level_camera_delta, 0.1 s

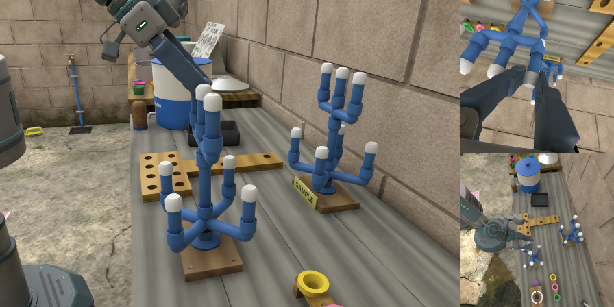R -46 118 557, 65 76 7, -10 -1 99, 22. Camera 401, 1 40 92, 100 -2 0

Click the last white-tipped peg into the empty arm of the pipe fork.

R498515501500500500478
